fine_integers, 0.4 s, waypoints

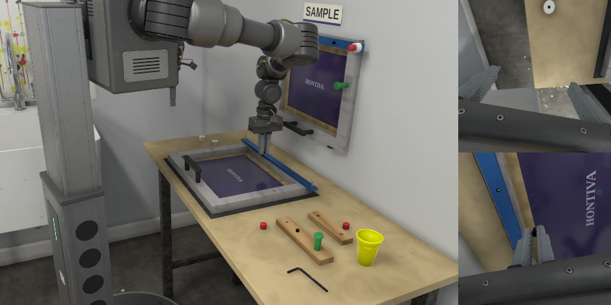R 513 -98 74, -1 0 -100, -98 19 1, 9. L 400 340 171, 0 0 -100, -50 -87 0, 110. Base. Camera -388 -1095 602, 56 74 -37, 81 -59 3
51292,-9789,7385,19933,-24188,-67,897,40047,34043,17136,-30308,8111,24,11000,0,0,0

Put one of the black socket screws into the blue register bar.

56012,-1785,7826,20003,-24225,-23,17,40025,34048,17132,-30315,8115,22,11000,-6,0,0
